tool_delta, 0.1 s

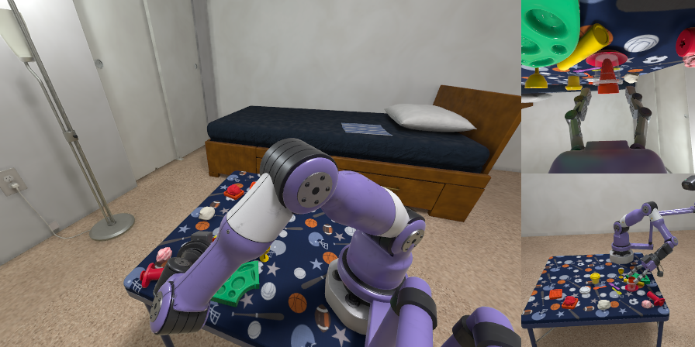R -110 372 338, 4 57 82, -100 0 5, 54. Camera 925, 0 47 88, 100 0 0

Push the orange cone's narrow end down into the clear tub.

R500500500500500500505
